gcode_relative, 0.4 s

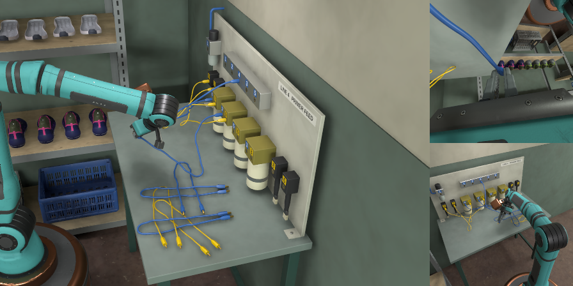R 539 -21 136, -26 65 -71, -93 -37 1, 11. Camera 278 -1407 983, 31 79 -53, 93 -35 2

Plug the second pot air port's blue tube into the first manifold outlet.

G91 G1 X40.4 Y12.0 Z70.1 A0.0 B-0.3 C-23.7 S0.2
